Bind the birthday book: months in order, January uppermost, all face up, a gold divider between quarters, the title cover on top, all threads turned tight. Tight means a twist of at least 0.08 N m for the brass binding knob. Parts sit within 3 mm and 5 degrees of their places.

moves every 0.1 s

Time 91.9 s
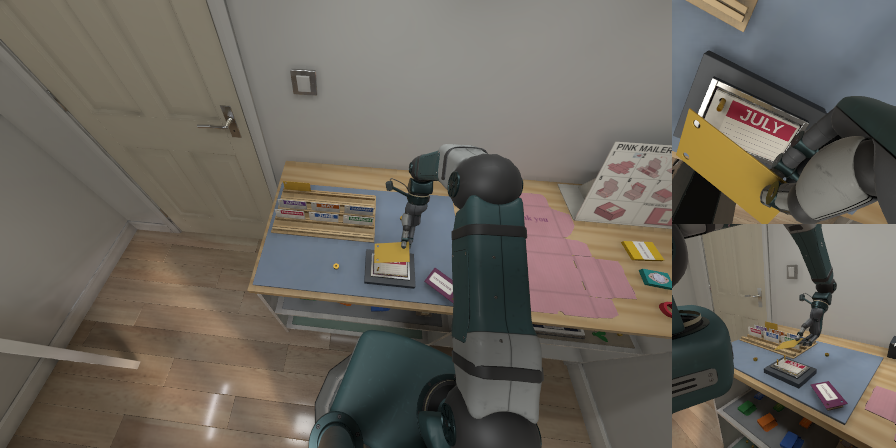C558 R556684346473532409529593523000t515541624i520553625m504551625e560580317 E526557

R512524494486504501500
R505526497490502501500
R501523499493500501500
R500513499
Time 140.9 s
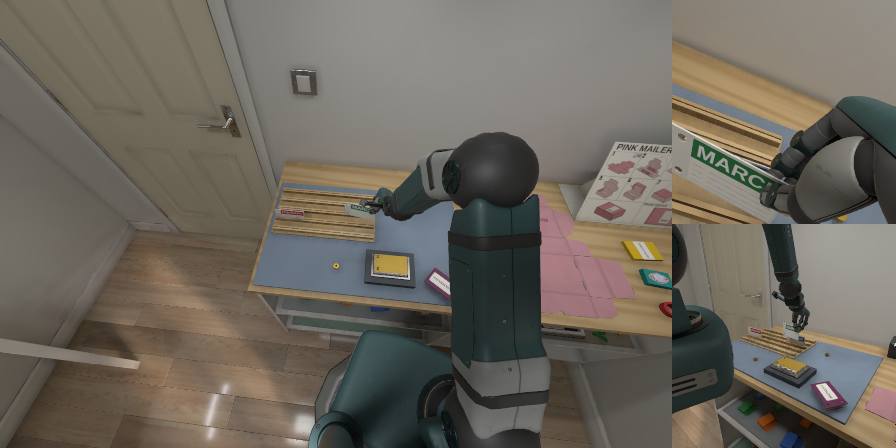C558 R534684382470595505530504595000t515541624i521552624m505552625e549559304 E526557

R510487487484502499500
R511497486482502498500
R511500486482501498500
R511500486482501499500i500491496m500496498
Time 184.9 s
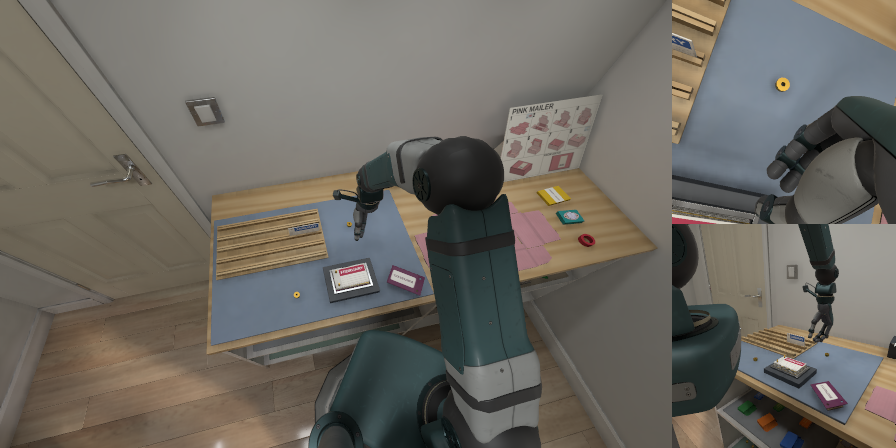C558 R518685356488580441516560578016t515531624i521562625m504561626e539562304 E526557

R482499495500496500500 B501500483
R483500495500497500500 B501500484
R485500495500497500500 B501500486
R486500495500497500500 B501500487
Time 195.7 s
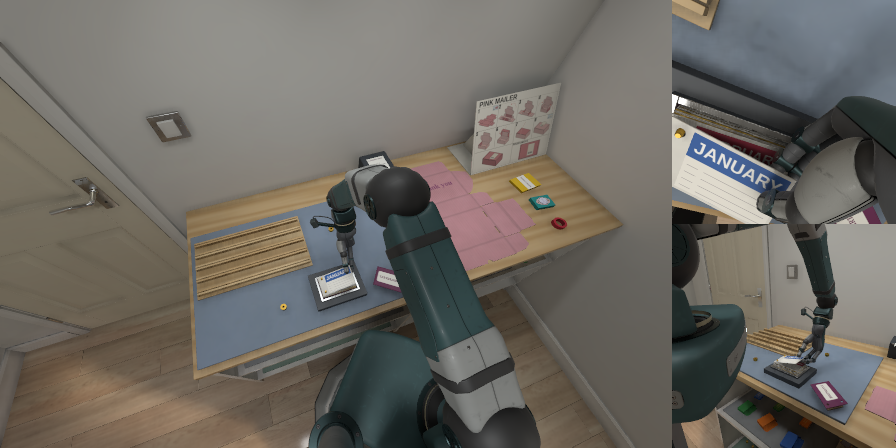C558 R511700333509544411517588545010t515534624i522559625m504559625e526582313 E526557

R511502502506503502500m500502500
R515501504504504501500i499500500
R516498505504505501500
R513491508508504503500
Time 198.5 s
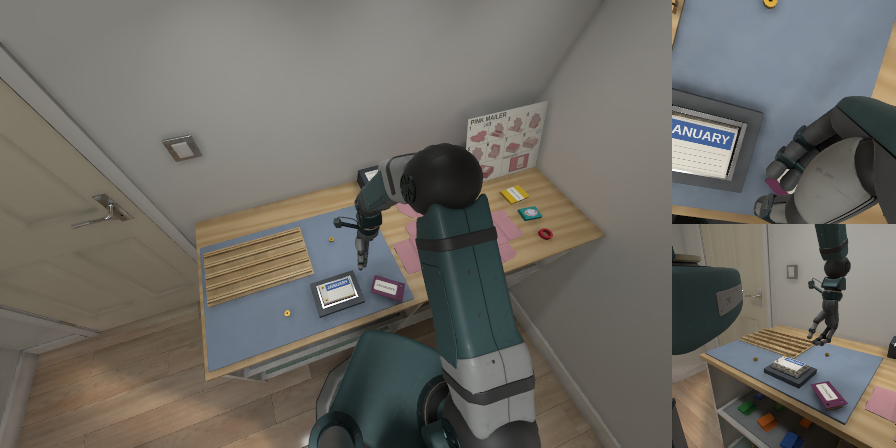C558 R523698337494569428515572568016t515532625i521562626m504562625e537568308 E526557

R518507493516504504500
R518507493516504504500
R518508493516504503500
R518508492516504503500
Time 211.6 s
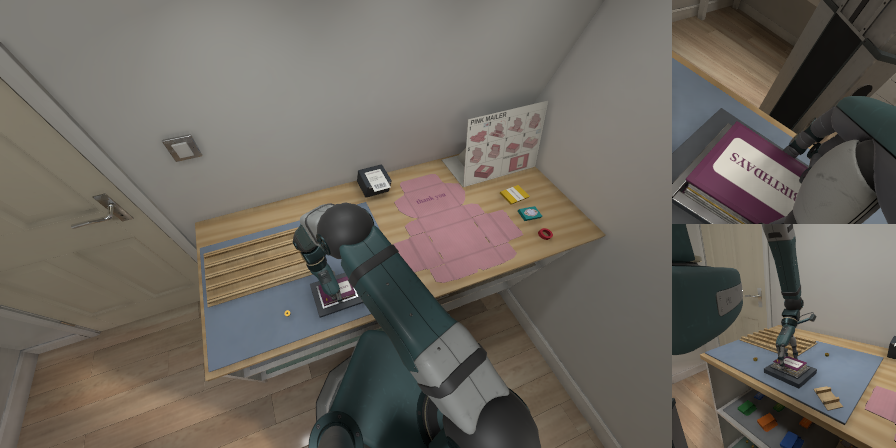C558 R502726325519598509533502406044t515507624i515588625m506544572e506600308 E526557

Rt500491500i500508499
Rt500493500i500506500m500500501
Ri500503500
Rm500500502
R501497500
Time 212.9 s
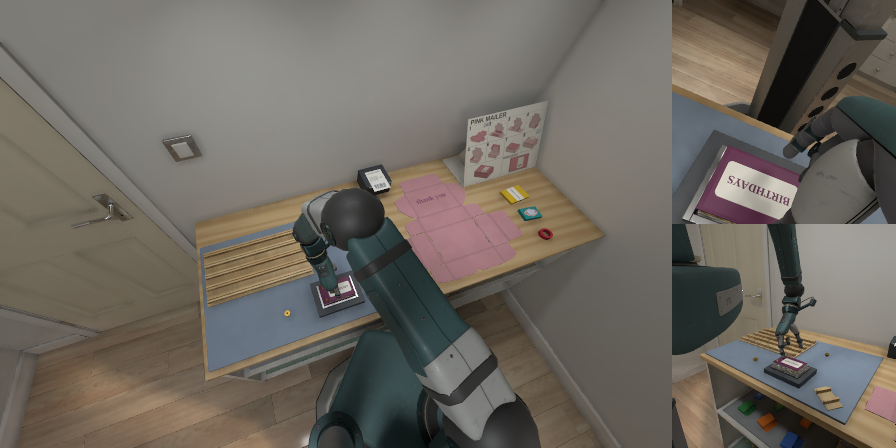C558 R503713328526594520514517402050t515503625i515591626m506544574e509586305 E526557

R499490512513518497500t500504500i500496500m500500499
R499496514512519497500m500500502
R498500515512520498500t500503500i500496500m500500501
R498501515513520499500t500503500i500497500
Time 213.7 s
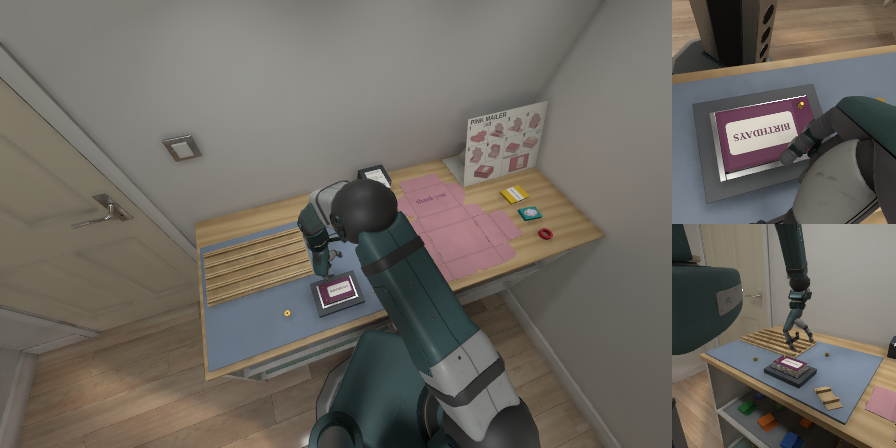C558 R501711342547583531461550423039t516509625i515583626m506543574e513582306 E526557

R498502515510521501500t500503500i500496500
R498502515510520502500t500509500i500496500
R498502516510520502500t500502500i500495500
R498502516509521503500t500504500i500495500
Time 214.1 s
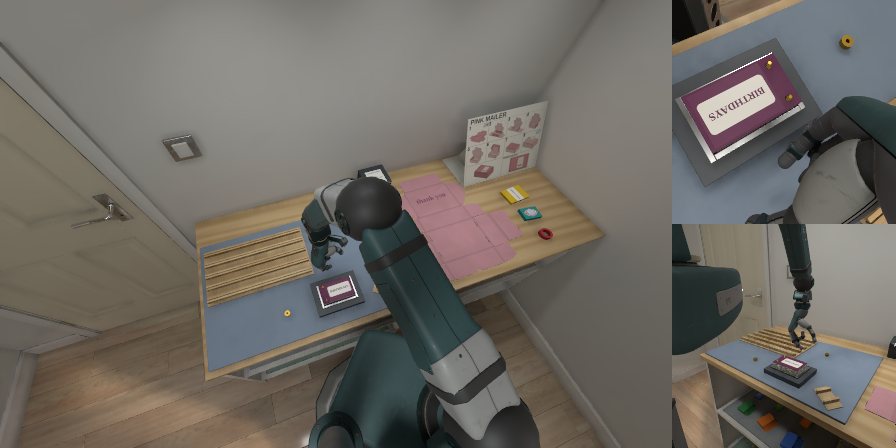C558 R501712348554580526439559447029t515517625i515578626m506543574e515583308 E526557

R498501516509521503500t500503500i500494500
R499501516508521504500t500504500i500495500
R499502515508521504500t500504500
R499502515508521505500t500504499i500495499m500500499
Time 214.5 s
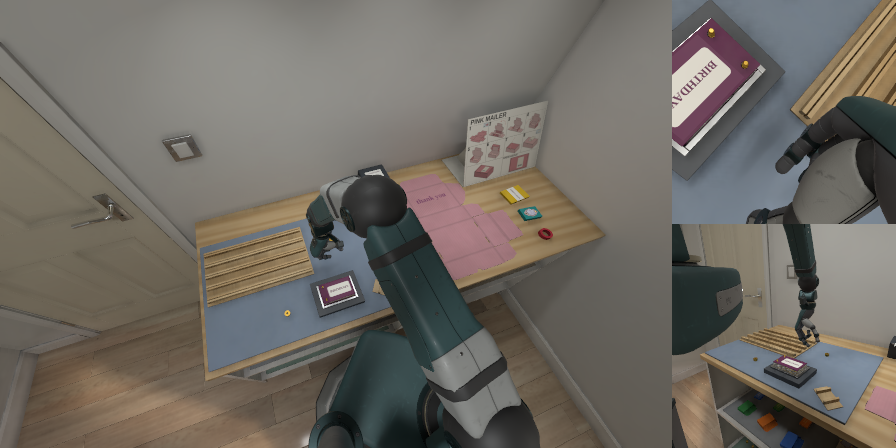C558 R500713355557580518423560478023t516520625i515572626m506543574e517583309 E526557

R499501516508521505500t500501500i500499500m500501500
R499501516508521506500t500501500m500501500
R499502516507520506500i500501500m500500501
R499502516507520507500
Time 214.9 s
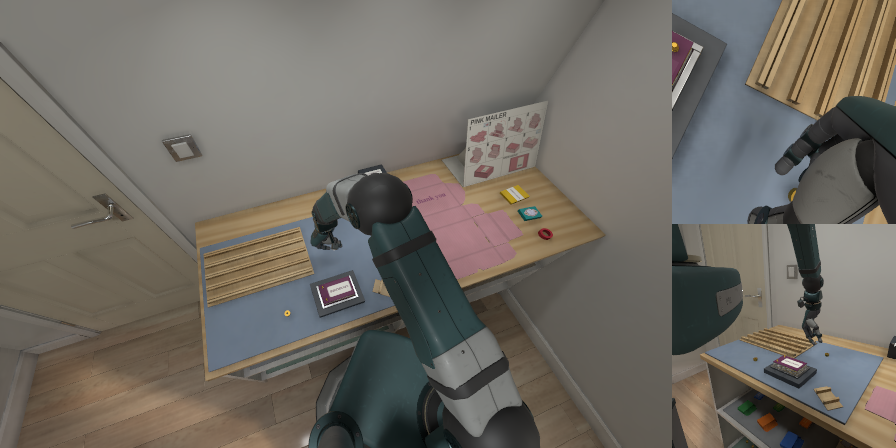C558 R499714362555583509416554511021t516522625i515571626m506544574e519584310 E526557

R499502516507521507500
R500502514506521508500
R500503514506520508500
R500505513506520509500
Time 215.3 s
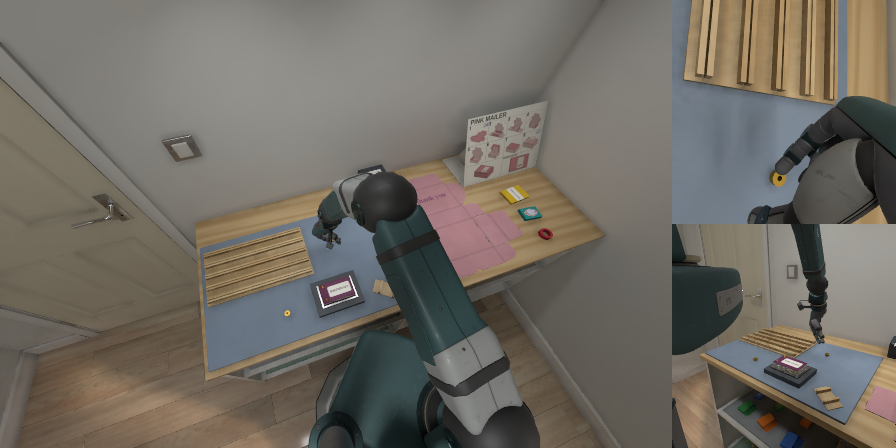C558 R499715368546589501419541542021t516522625i515571625m506543575e521585312 E526557

R500506513506520510500
R500507512506520510500
R501509511506519511500
R501511510506519511500
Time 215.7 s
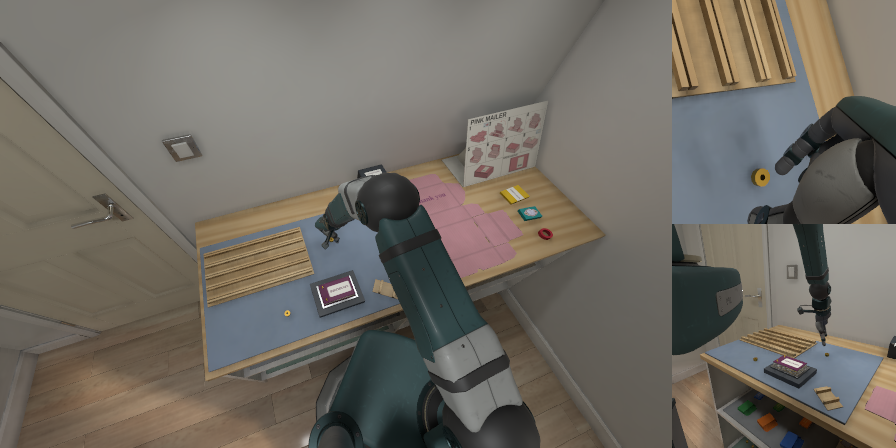C558 R498719374531595497431525568021t516522625i515571625m506543575e523587314 E526557

R501511509506519512500
R501510509505518512500
R501511509505518512500
R501510509505516512500
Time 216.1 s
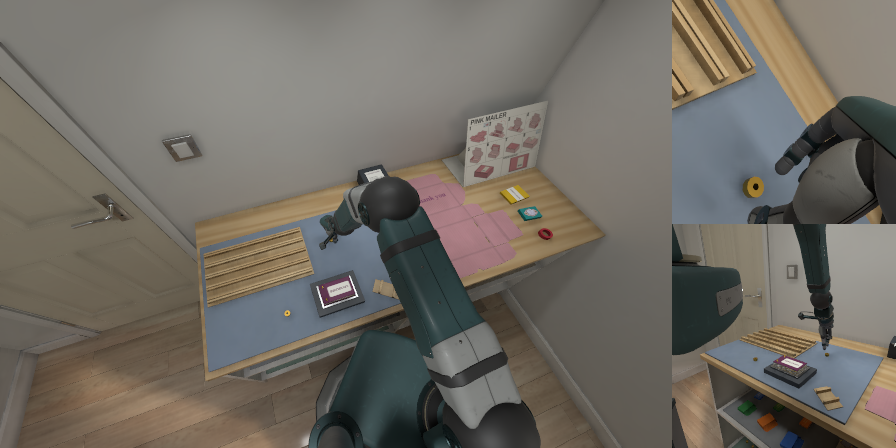C558 R497724378512599498451508587021t516522625i515571625m506543575e525592316 E526557

R501508507504513510500
R501504505503508507500
hold
R500501500
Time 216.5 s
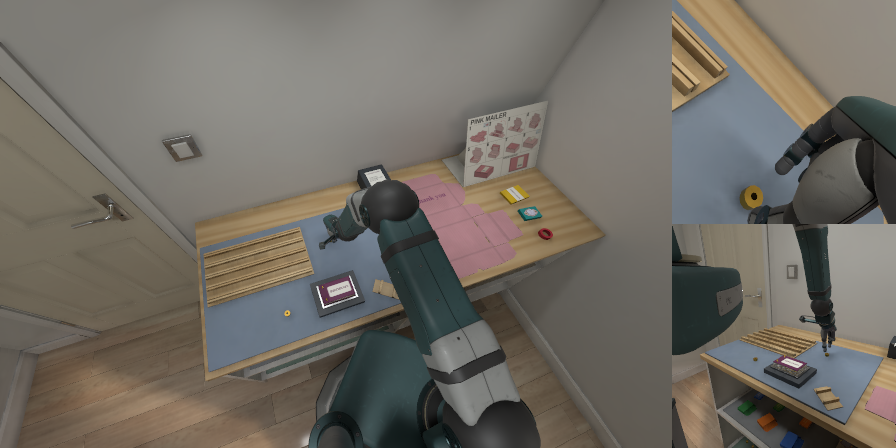C558 R497726380502600501462500593021t516522625i515571625m506543575e525595317 E526557

R500500500500500500500
hold
R501504500
R501511500
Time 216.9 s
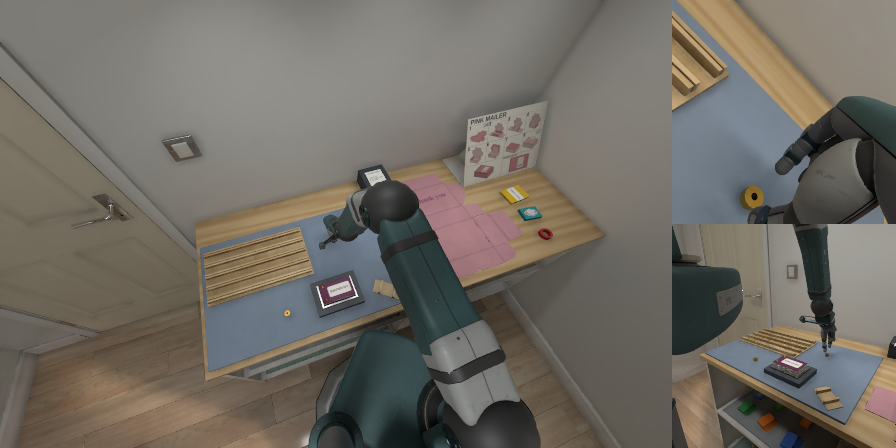C558 R497727380502600501462500593021t516522625i515571625m506543575e525596317 E526557

R501514500
R501515499
R500512500
R500510499
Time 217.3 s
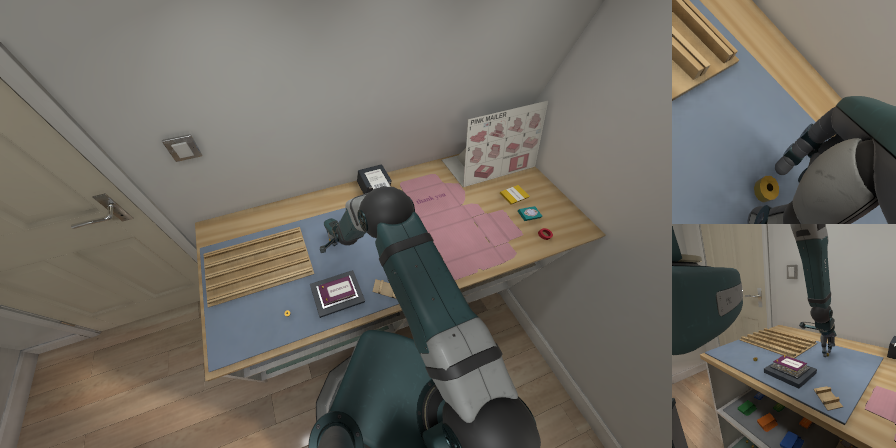C558 R498733380502600501462500593021t516522625i515571625m506543575e525601318 E526557

R500506500500500500500
hold
hold
Rt500506500i500496500
hold
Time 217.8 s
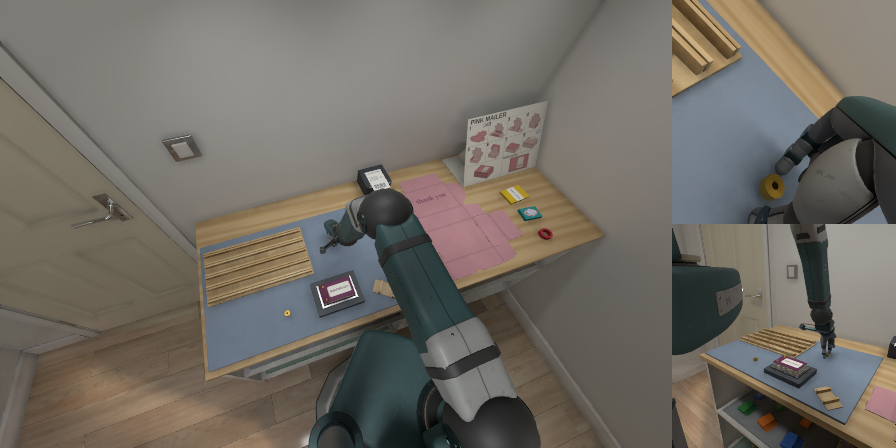C558 R497734380502600501462500593021t516522625i515571625m506543575e525602319 E526557

Ri500496500
Rt500508499i500495500
Rt500508499i500496500
Ri500495500
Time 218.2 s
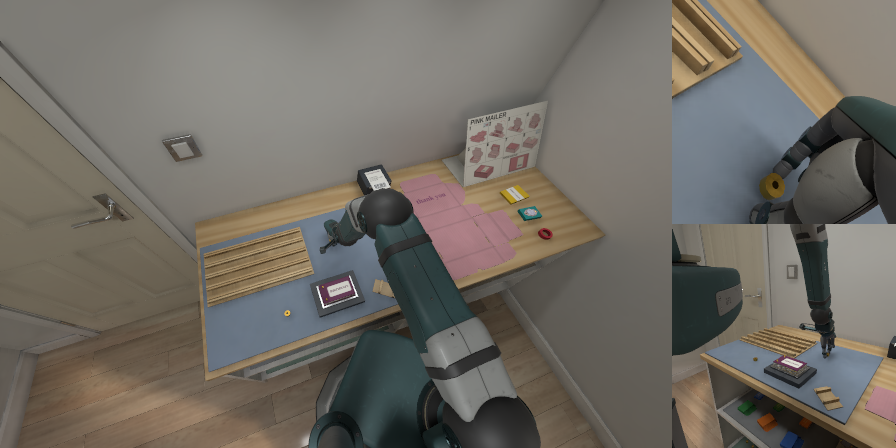C558 R497734380502600500462500593013t516527625i516566625m506543575e525602319 E526557

Rt500506500i500495500
Ri500495500
Rt499504500i500494500
Rt499501499i500497499
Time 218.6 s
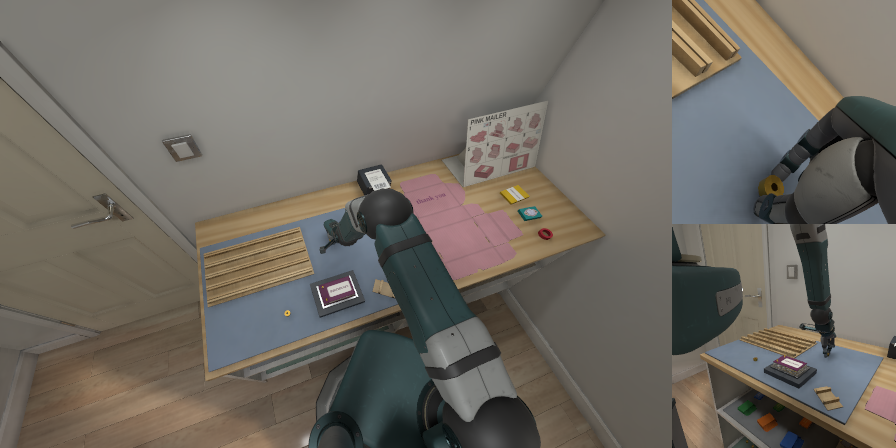C558 R497734380501600501462500593007t516532625i515563626m506543575e525602319 E526557

Rt500505498i501493498m500500499
Rt501510497i502488496m500500497
Rt502513496i503485495
R501498499i502486495m500500497
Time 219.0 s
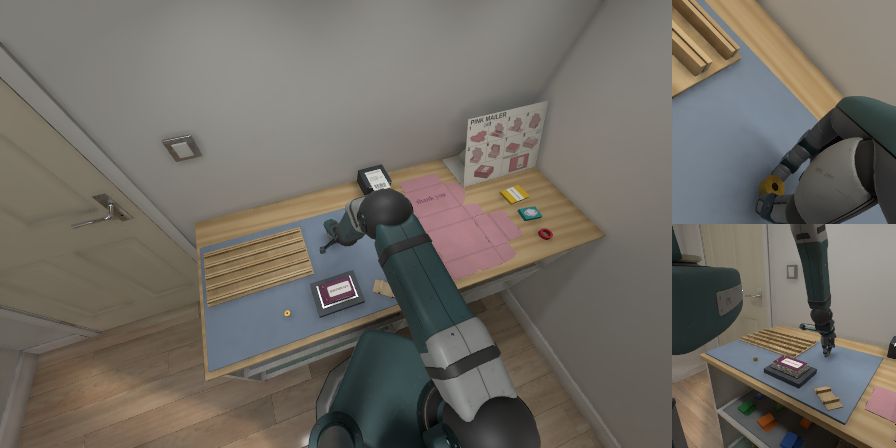C558 R497734380501600501462500593005t515533624i515562626m506544573e525602319 E526557

R501493499m500500497
R500486500m500500497
R500482500t501513496m500500497
R500488499m500500497
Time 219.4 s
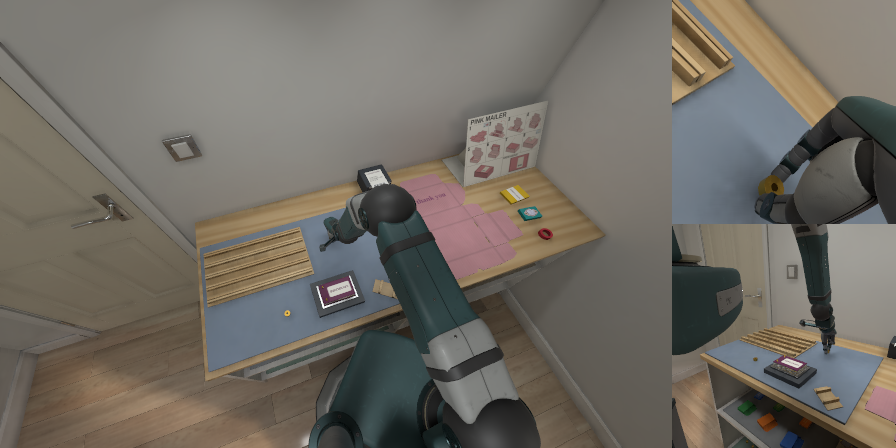C558 R498729380502600501462500593005t516533624i515561625m507544569e525598318 E526557

hold
Rm500500497
hold
R501497500m500500497
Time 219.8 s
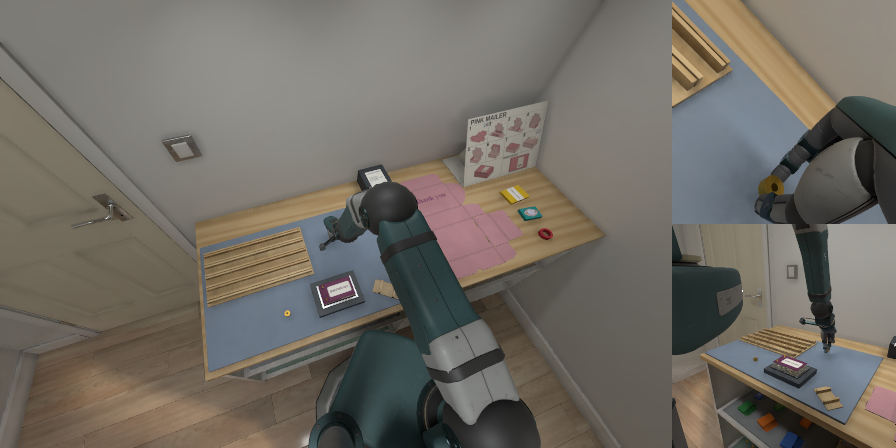C558 R497728380502600501462500593005t516533624i515561625m507544566e525597317 E526557

R500486499
R499475495
R498471484500498500500m500501498
R497474471500497500500
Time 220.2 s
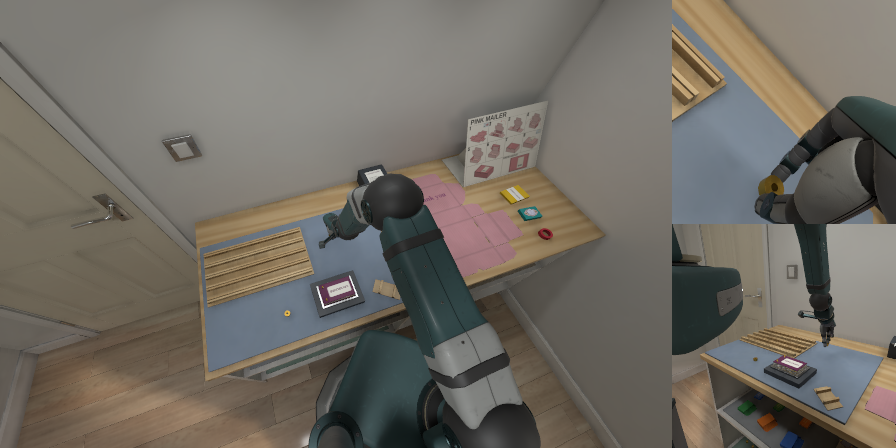C558 R497719377502600501461500592005t516533624i515561625m507544564e525588315 E526557

R495484461500496500500
R493492454499495500500
R492497451499494499500
R493497451500494500500
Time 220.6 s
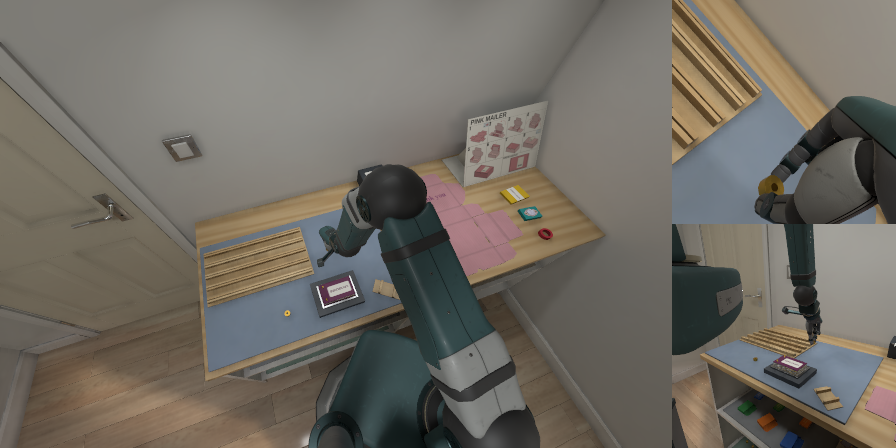C558 R495714358502600501454500589006t516533624i515561625m507545563e522578309 E526557

R493497451500494500500
R492498451499493500500
R492498453499493500500
R493499456500493500500
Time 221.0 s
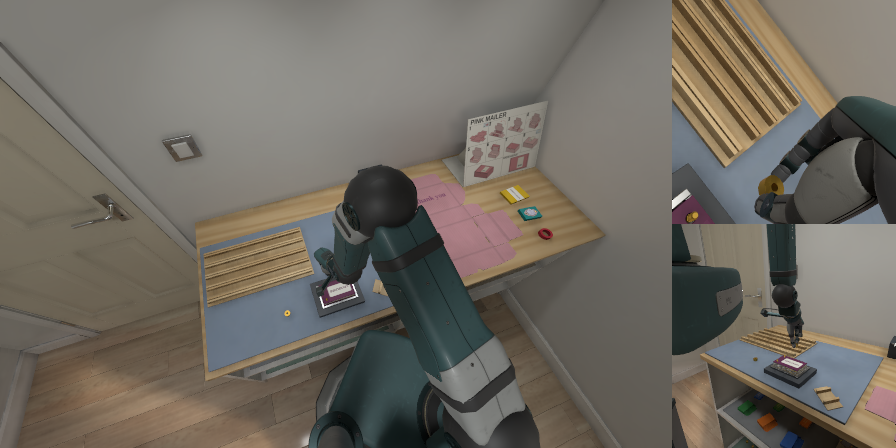C558 R492713337502600501446500584006t516533624i515561625m507545563e517573303 E526557

R495504468500494500500
R496509481
R497507491499498500500
hold
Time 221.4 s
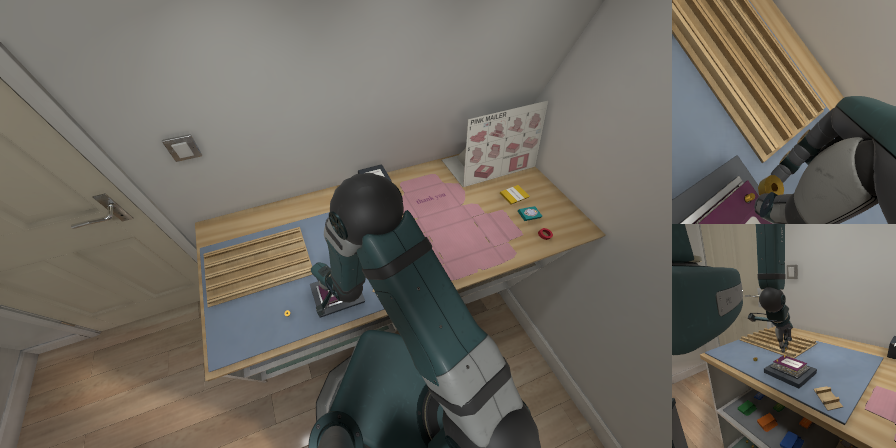C558 R491716327502600502441500580006t516533624i515561625m507545563e513575301 E526557

R500500499
hold
R500501500
R500506501
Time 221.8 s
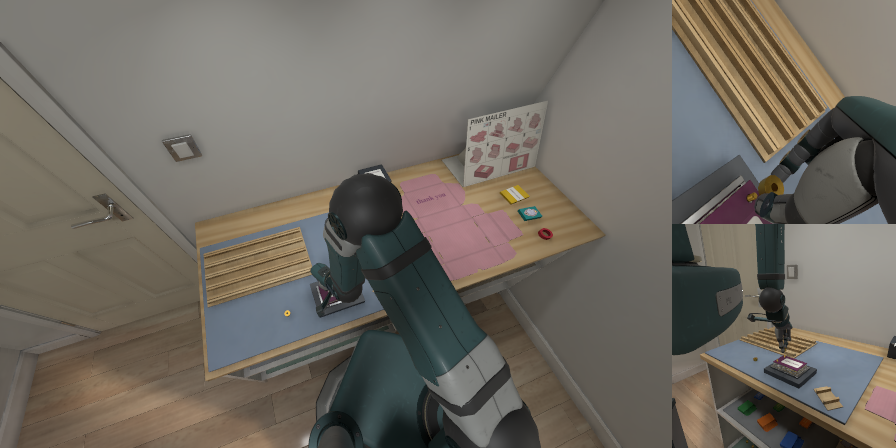C558 R491716327502600501440500580006t516533624i515561625m507545563e512575302 E526557

R500510502
R500509502
R501507500
R501505500
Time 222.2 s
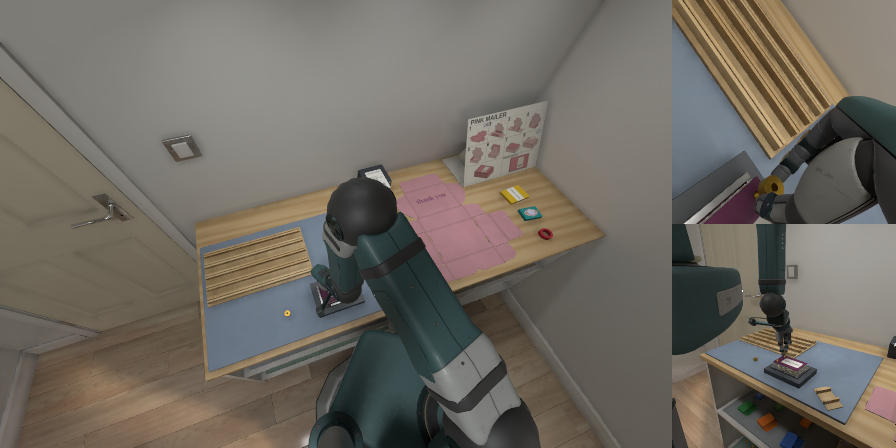C558 R491720327502600501441500580006t516533624i515561625m507545563e511579303 E526557

R500504500
R500503500
R500503500
R500503500
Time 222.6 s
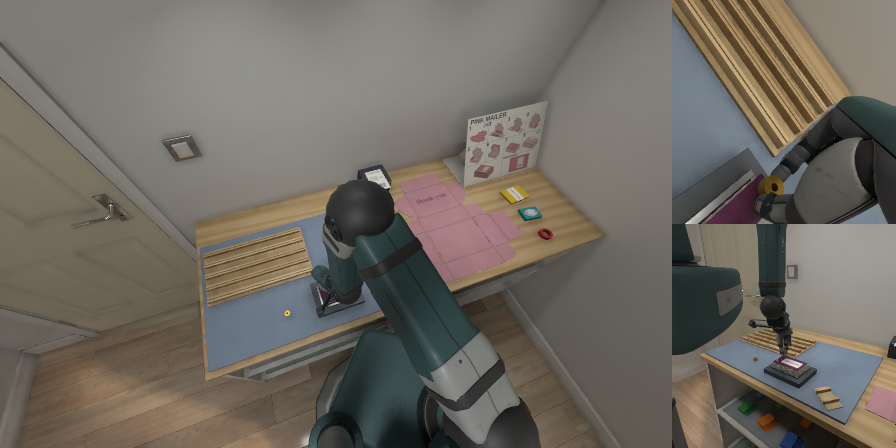C558 R491721327502600501441500580006t516533624i516561625m507545563e511580304 E526557

R500503500
R500503500500500500500
hold
hold
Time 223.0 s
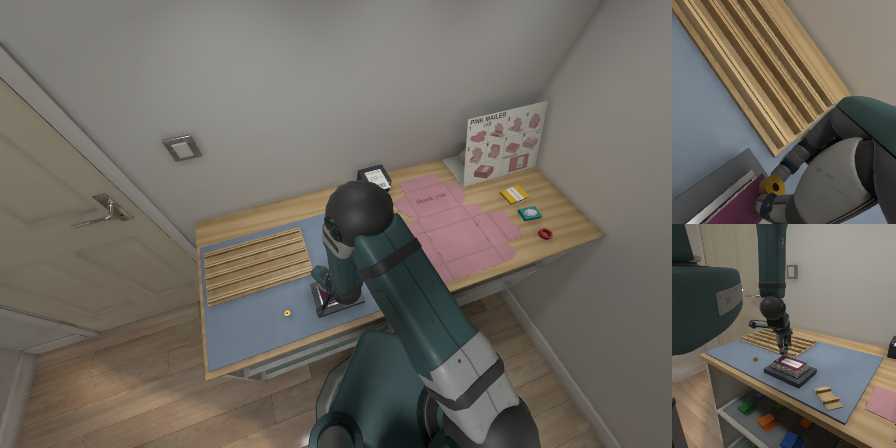C558 R491722327502600502441500580006t516532624i516560625m507545563e511581304 E526557

R503501499497507504500t501516495i502487496
R504501499495515508500i502486496
R505502499493521513500
R505502499492526517500
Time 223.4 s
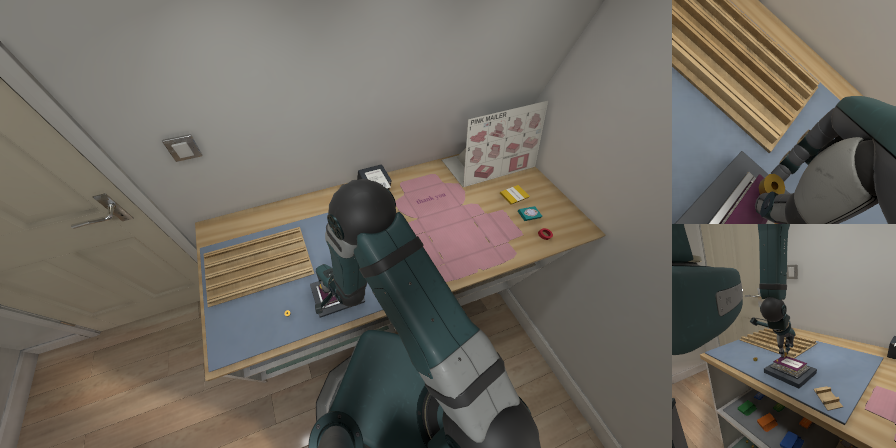C558 R491721327487599495462499592005t516534624i515562626m507545563e512581305 E526557

R506503499493529522500
R507503498495531525500
R506504497497529528500
R506505497500525528500t501511497i502488496
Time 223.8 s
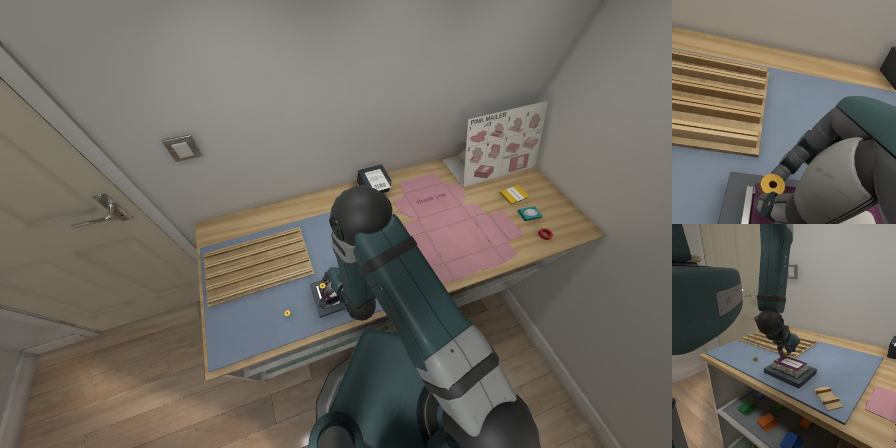C558 R492722327449586503505499600005t515534624i515562626m507545563e512590309 E526557

R505504498500515518500t500504499i500496499
R502502499500503504500t500499500i500501500
R498500500500489486500t499497500i499504500
R496498502500476472500t500495500i500505500
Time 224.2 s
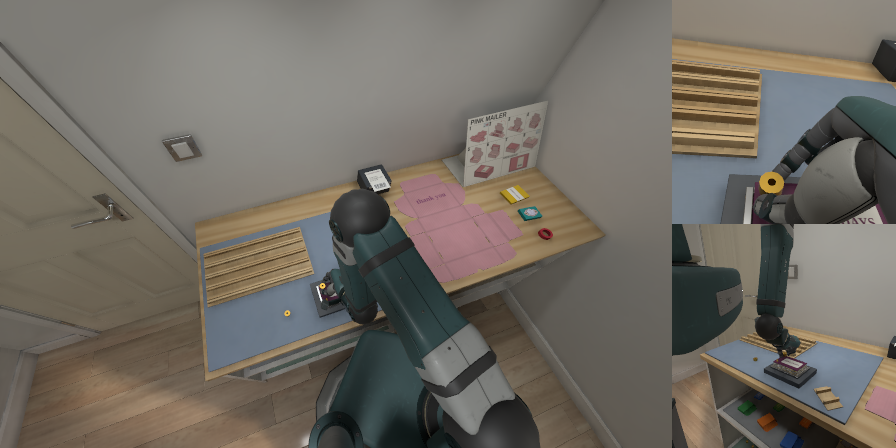C558 R492722327453588501500499600008t516532624i515564626m507545563e512593310 E526557

R494496502503466466500t499496500
R494497500507459466500
R494498499513455469500t498498500
R495499497518454472500t499500500i500499500m500499505
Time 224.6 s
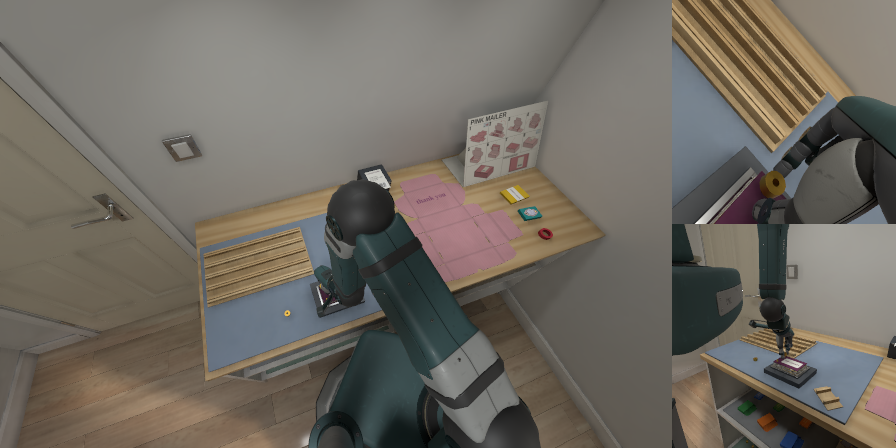C558 R491722327501600503441499581013t515528624i515567626m507545563e511582305 E526557

R496500495523454475500m500499506
R497501494527456478500t500504500i500495499m499499511
R499503493532460482500t500504499i500494498m499500507
R500504493534467487500t500503500i500499500m500500506
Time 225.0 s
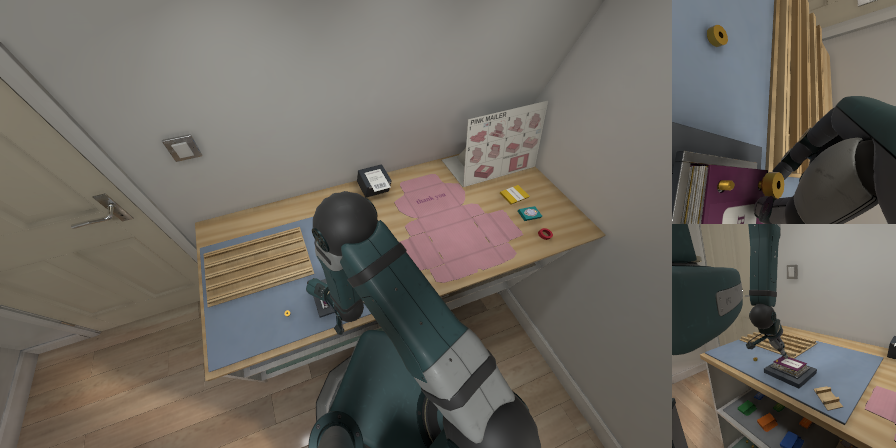C558 R491722326515585551404499529008t515531624i515564625m506543573e506586303 E526557

R500502495523480493500t500502499i500496499m500500502
R501501497507494498500t501507498i502491498m500500498
R501499502488509504500t501513496i502484495
R500498505474523509500m500500497
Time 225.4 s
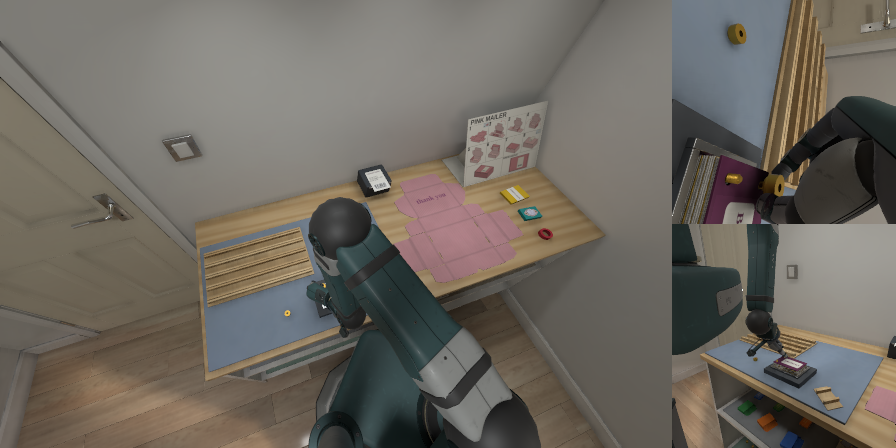C558 R491722326514584552404499529005t515533623i515562625m506543572e504590303 E526557

R501497506468533514500m500500497
R502498506469540518500m500500497
R503499505473544522500m500500497
R504499504478546525500t502512496i502487496m500500497
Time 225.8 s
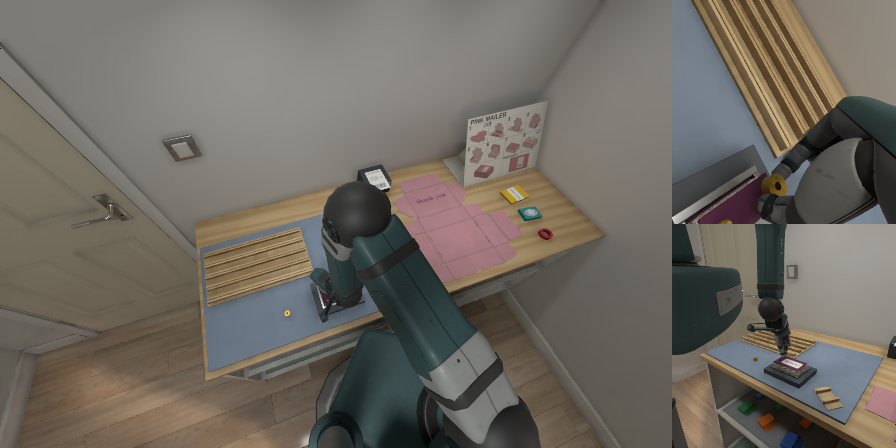C558 R491722327502600503439499579005t515533623i515562625m506544568e510581304 E526557

R506501502483546528500
R507502501488545532500m500500497
R507503499493542537500
R507504498498537538500m500500497
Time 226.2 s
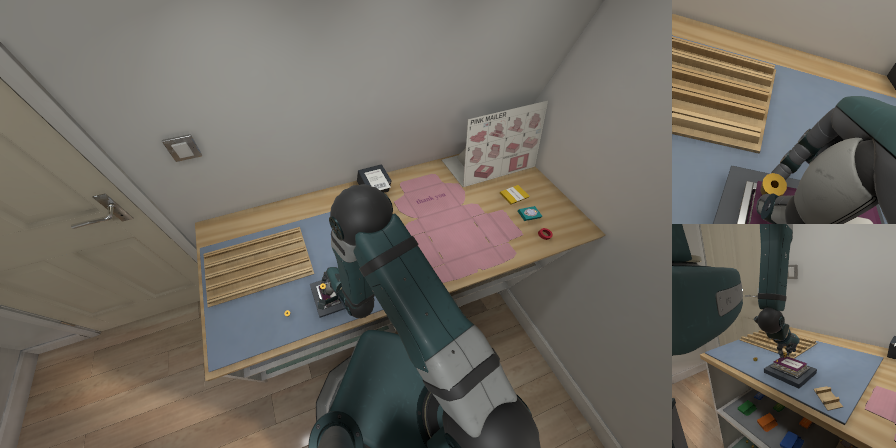C558 R492722327452588501501499600005t515533623i515561625m506544565e512589309 E526557

R505503498500522525500
hold
R501500500501501502500t502513496m500501499
hold
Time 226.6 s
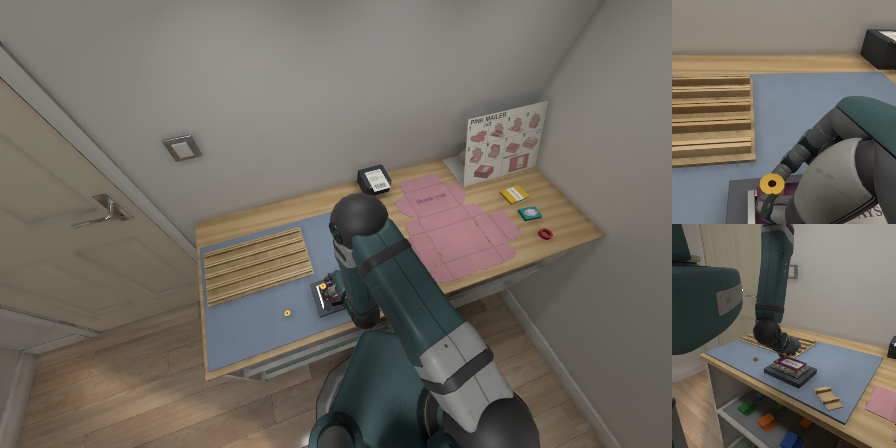C558 R492722327440580508514500599005t515533623i516561625m506544563e512597311 E526557

hold
R500500499t501510497i501491497
R500500499500497497500t500503499i500497499
R498498500499487484500t500499500i500501500
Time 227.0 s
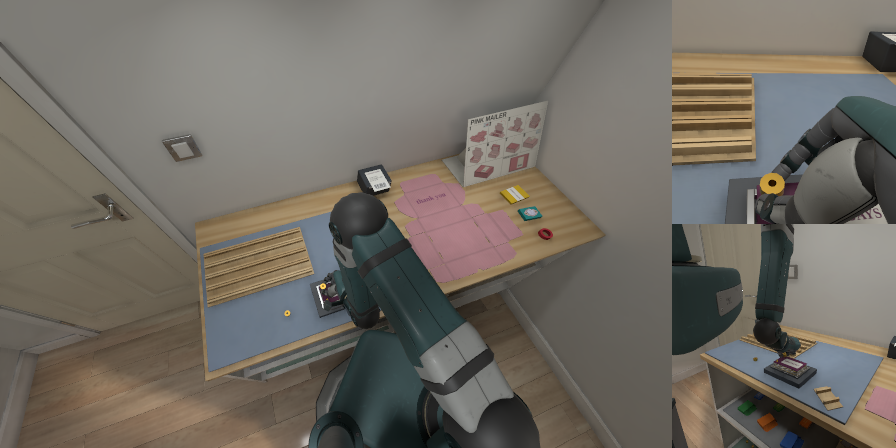C558 R492723326444583506510500600006t516533623i515562625m506545563e512596311 E526557

R496497501500476472500t500497500i500503500
R494497501504466467500
R493497501508459466500
R494498499513455468500
